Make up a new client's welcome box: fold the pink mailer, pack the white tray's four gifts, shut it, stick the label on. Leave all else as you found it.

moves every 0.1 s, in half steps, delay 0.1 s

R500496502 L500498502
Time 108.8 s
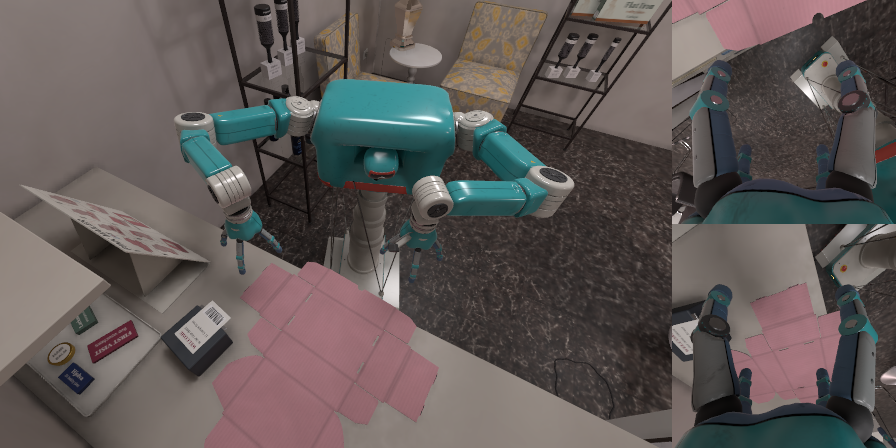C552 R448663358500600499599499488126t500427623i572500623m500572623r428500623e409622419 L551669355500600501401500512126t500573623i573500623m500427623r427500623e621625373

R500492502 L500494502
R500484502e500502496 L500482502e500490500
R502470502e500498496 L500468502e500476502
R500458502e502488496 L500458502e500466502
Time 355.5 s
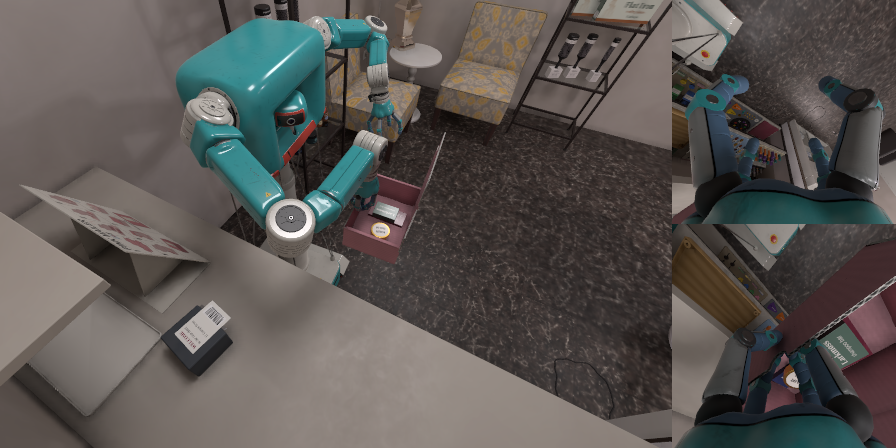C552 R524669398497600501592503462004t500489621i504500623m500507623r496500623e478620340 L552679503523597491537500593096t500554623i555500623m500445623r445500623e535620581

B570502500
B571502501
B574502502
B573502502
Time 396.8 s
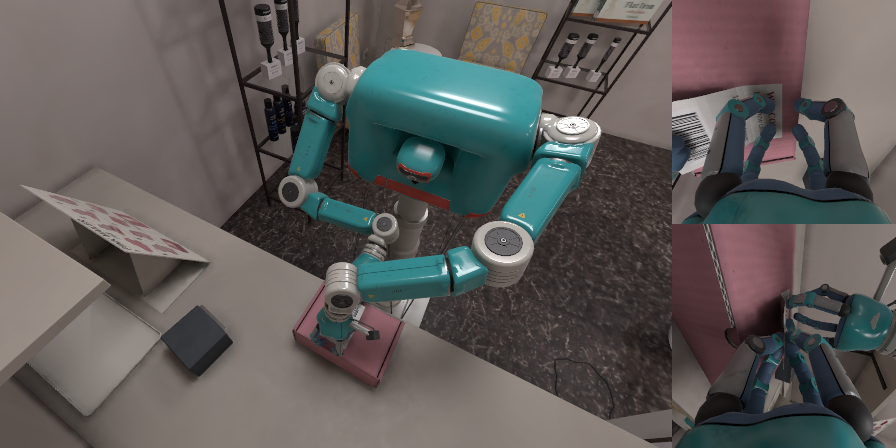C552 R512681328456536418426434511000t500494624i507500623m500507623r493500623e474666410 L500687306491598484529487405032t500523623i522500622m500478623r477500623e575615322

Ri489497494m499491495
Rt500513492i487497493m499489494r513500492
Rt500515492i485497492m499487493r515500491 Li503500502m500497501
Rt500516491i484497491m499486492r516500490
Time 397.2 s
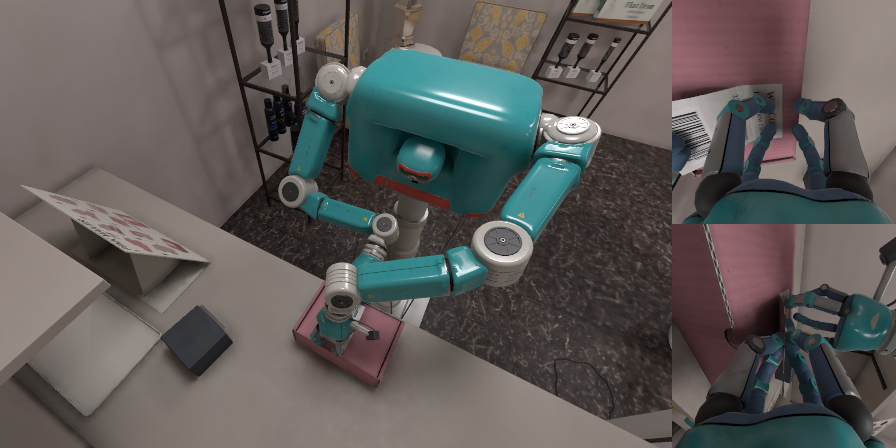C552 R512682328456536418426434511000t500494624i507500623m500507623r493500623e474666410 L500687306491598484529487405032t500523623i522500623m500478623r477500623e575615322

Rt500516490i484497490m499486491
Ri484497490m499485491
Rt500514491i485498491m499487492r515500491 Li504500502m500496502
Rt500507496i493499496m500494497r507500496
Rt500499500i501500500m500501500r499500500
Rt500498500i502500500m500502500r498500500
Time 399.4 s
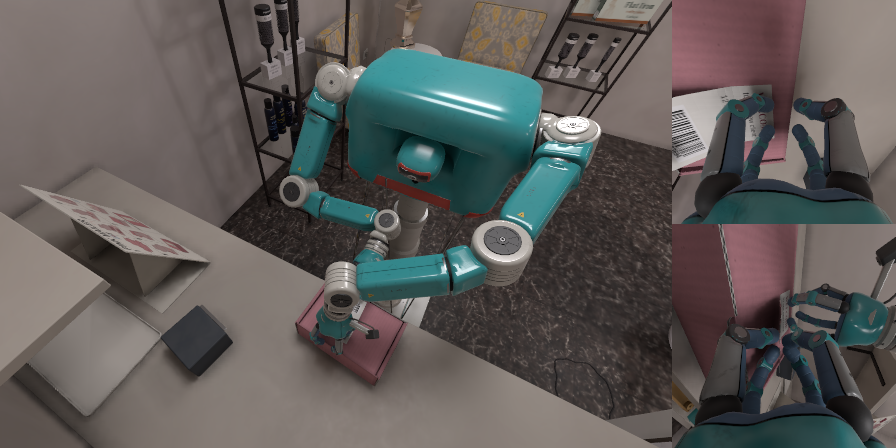C552 R514681332456535418426434511008t500486619i506500618m500507618r486500621e474667411 L500687307491598484529487405035t500523623i524500623m500475624r477500623e574615322

Rt500501501i495500499m500495499r507500497
Rt500493505i511500505m500511506r492500505 Lm500497501
Rt500494504i512500504m500511504r489500505
Rr488500505
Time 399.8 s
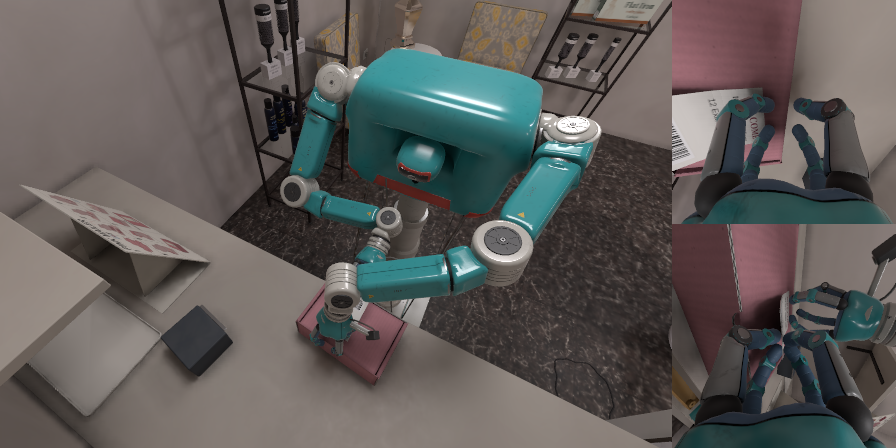C552 R515681334456535418426434511013t500484622i510500621m500511621r487500621e475667412 L500687306491598484529487405035t500523623i523500623m500475623r477500623e575615322

Rm500505501r492500502 Lm500498501
Rr494500502
R497500499
Rr495500501 Lm500499501
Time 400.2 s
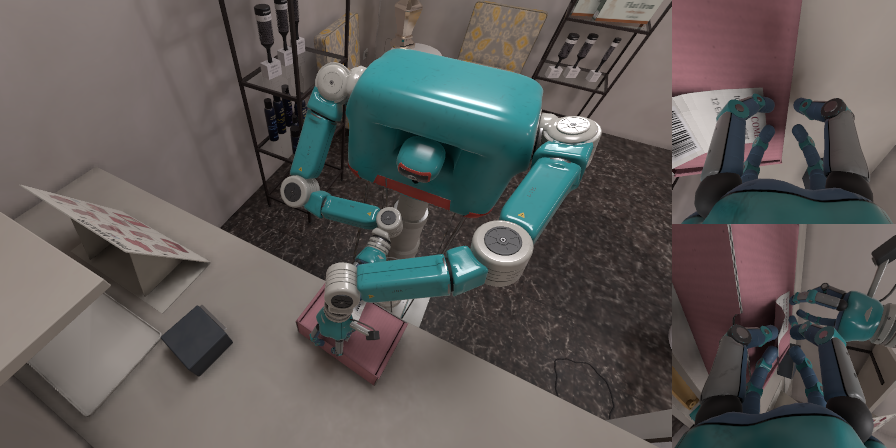C552 R515681333456535418426434511022t500482623i518500623m500518623r481500624e475667412 L500687306491598484529487405035t500523623i523500623m500475623r477500623e575615322

R498500501
hold
Rr496500501 Lm500500501
Li505500501
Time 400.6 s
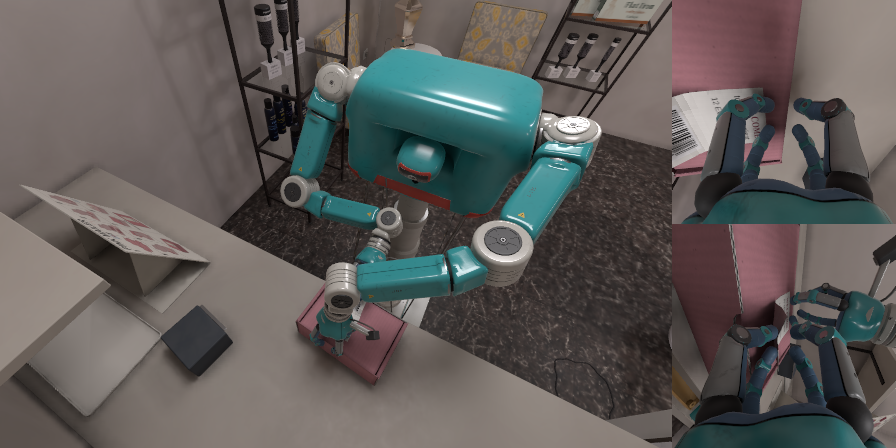C552 R515682333456535418426434511023t500482623i518500623m500518623r480500623e475667412 L500687306491598484529487405035t500523623i523500623m500475623r477500623e575615322

Rr501500500 L503512501
Rr504500499 L503516501m500500501
L503518501m500500501
L502520499i505500502
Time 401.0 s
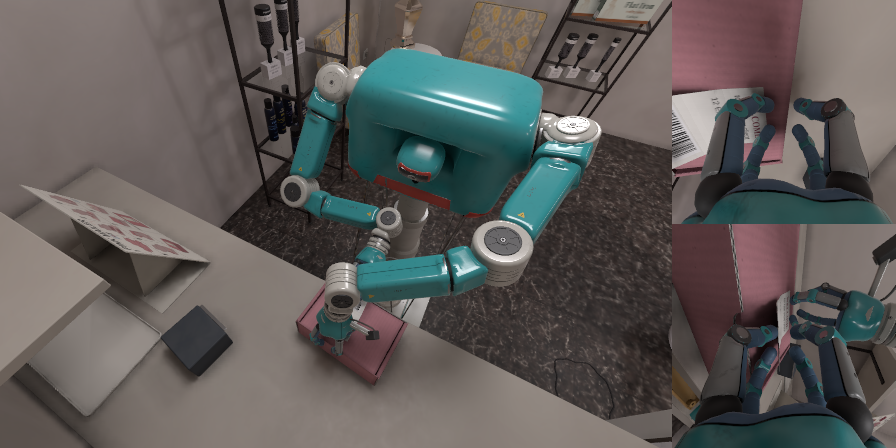C552 R515682334456535418426434511023t500482623i518500623m500518623r480500624e475667412 L500687306490598484529487405034t500523623i524500623m500476623r477500623e575615322

hold
L504518498
hold
Li505500503
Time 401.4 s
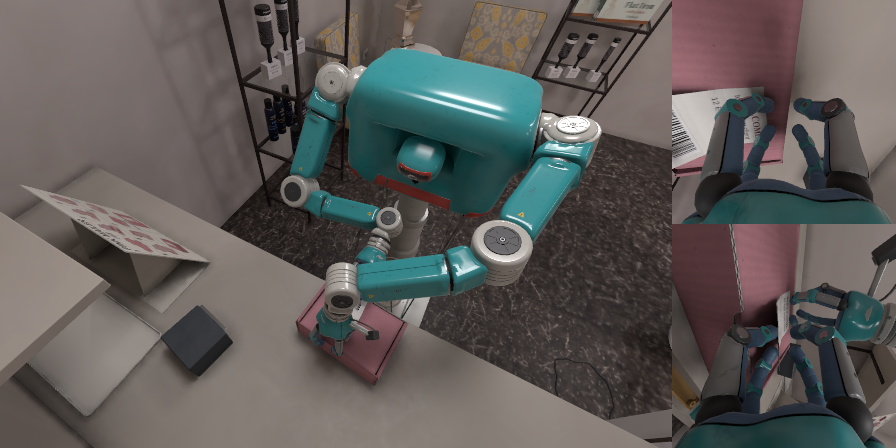C552 R515682334456535418426434511023t500482623i518500623m500518623r481500623e475667412 L500687306490598484529488405033t500523623i524500622m500477623r477500623e574615323

hold
hold
L504522498
L504524498
Lm500500502
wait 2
R503500501506500494500 Li505500503
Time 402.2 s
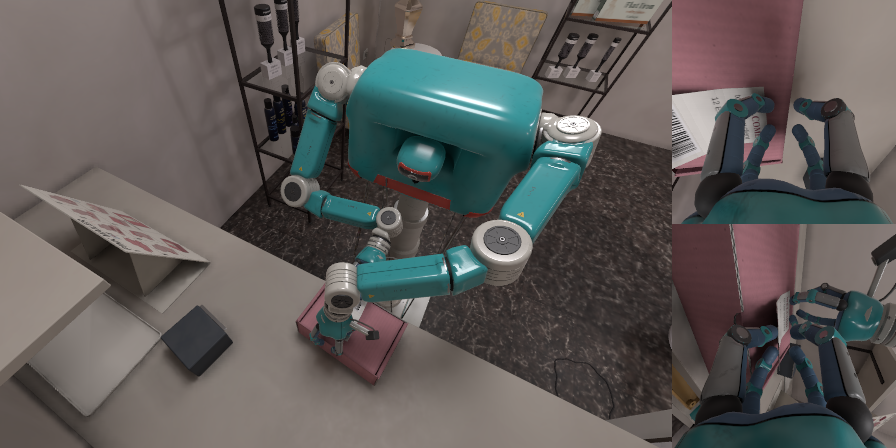C552 R515681334456535418426434511023t500482623i518500623m500518623r481500623e475667412 L500687306490598484529488405033t500523623i523500623m500477623r477500623e574615323

R506500503513500491500
R510500506515500490500 Li505500504
R510502506515500490500
R510502506517500489500
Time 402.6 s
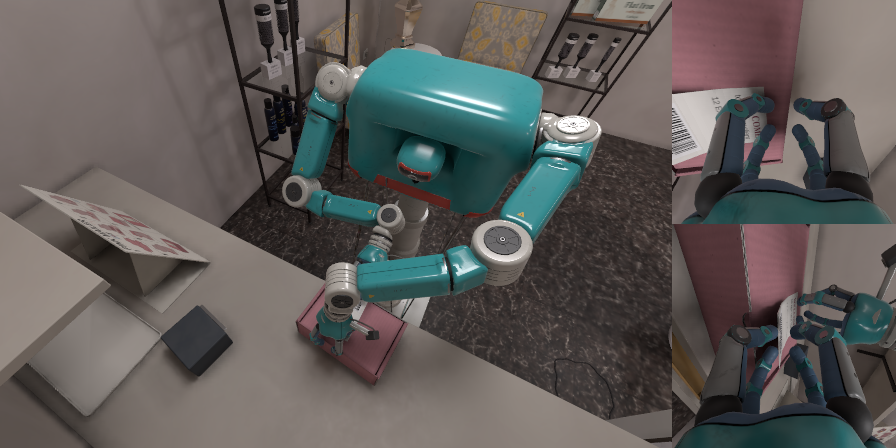C552 R517682335458545421422438506023t500482623i518500623m500518623r481500623e476668412 L500687306490598484529488405033t500523623i523500623m500477623r477500623e574615323

R507500505515500490500
R504500503511500494500
Lm500499501
hold
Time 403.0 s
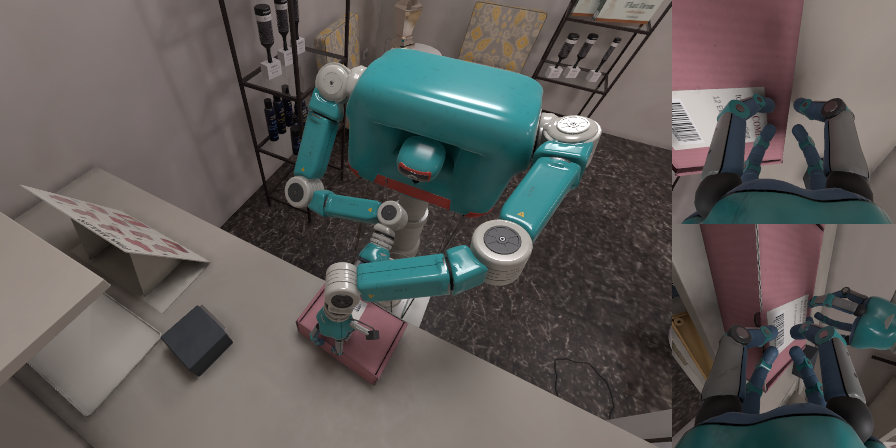C552 R519683337461554426419442500023t500482623i518500623m500518623r481500623e478668412 L500687306491598484529487405033t500523623i523500623m500477623r477500623e574615323

Li506500503
hold
Lm500498501
R498500496
hold
R498500496
hold
Li507500503
hold
R499498507495500503500e496498500 L502518499
R500496522489502508500e493502508 L502510499
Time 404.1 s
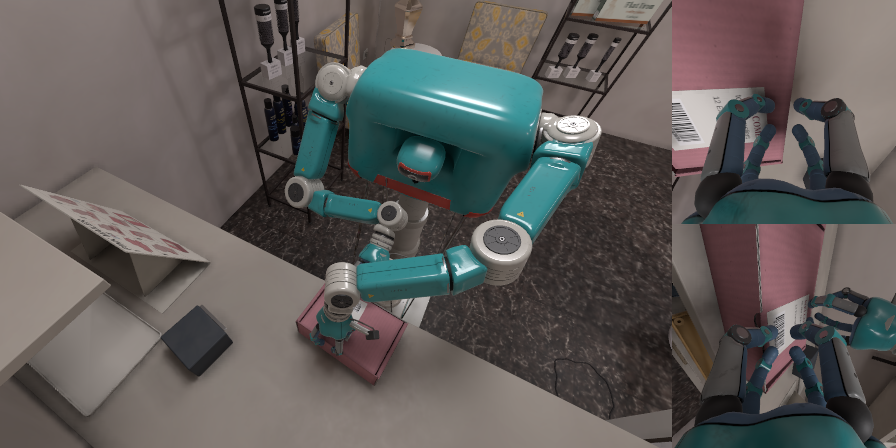C552 R519683336461554425419442501023t500482623i518500623m500518623r481500623e478668412 L500687306491598484529487405033t500523623i523500623m500477623r477500623e574615323

R503506532483504511500e501510515 L503502505m500497501
R510524536480508513500e517520527 L503498514498502501500
R513540529481510512500e533530541 L504500520498504501500
R517552518489510508500e542528537 L503506519i507500502m500499500
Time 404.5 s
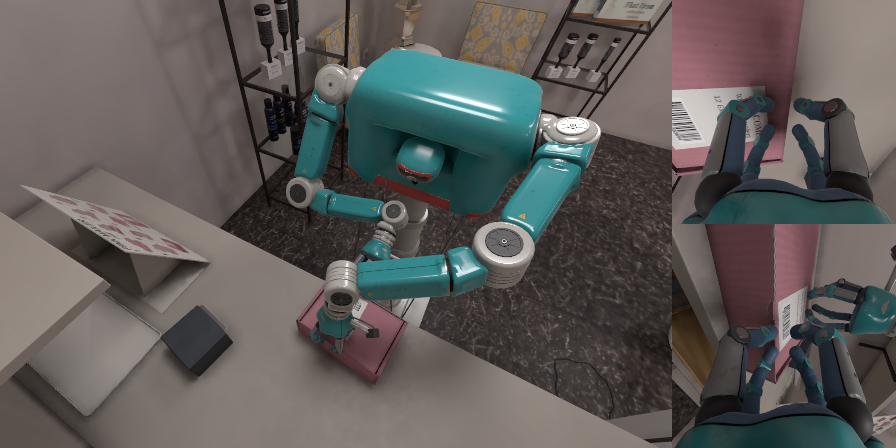C552 R520686343454540421424436512023t500482623i518500623m500518623r481500623e478671415 L500686308491598484528487405034t500523623i524500624m500476624r477500623e575614322

R511550503494508506500 L503510514m500501500
R496534488
R490518485 L505508513
L512508527
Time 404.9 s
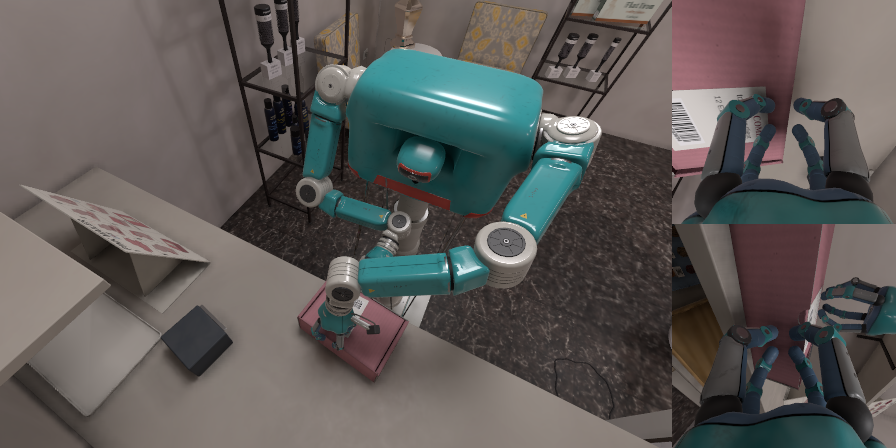C552 R521695343449535422427434518021t500482623i516500622m500516622r481500623e485674420 L501687309490598483528486405033t500523623i522500623m500477623r477500623e576614321

R491504491m500503502 L521508539
R492502493i503500502m500504502 L523508540
Ri504500502m500504503 L524508542i510500502
Rm500505503 L524508542m500498500e515496490
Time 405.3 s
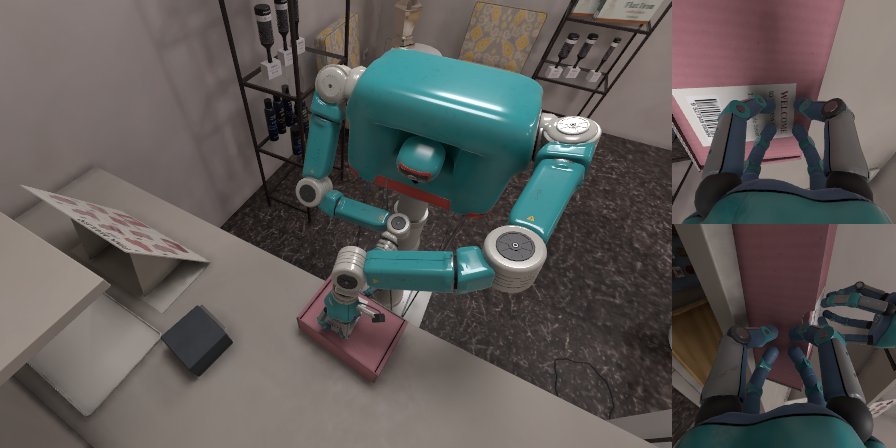C552 R521695343449535422427434518020t500482623i516500622m500516622r481500623e485674420 L504687317490598483528487405032t500523623i522500623m500478623r477500623e579614319

Ri505500502 L526508541e513496491
Ri505500503m500506503 L526508541i510500503m500497501e510498493
Rm500507503 L526508541m500497501
L525506539
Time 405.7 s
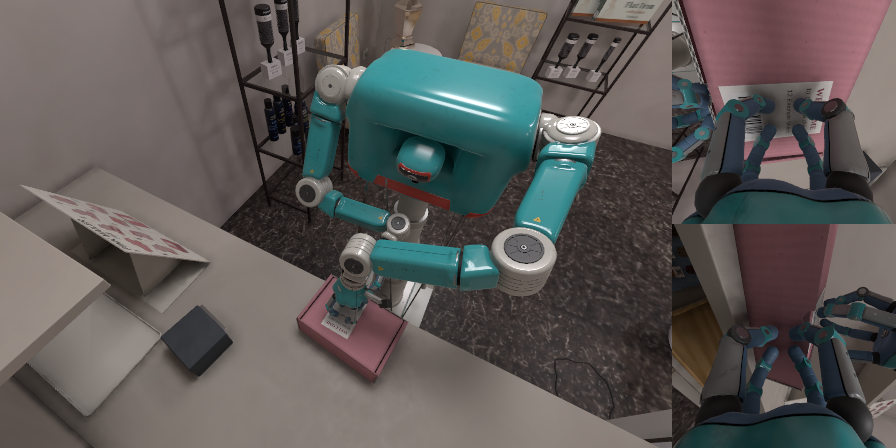C552 R521696343449535422427434518021t500482623i517500623m500516622r481500623e485675420 L509687325490598483528487405032t500523623i522500622m500478622r477500623e581613317

R499492503i505500502m500507503 L519496528i510500503m500496501
R509482518i506500502m500507503 L509476513
R507466530506496499500t500492500i513500501m500515501r492500500 L510454497498500501500t500508500i518500501m500490500r491500500
R492448536515486499500t500483500i516500499m500517499r484500500e467498524 L524440485497498506500t500516500i515500499m500485500r483500500
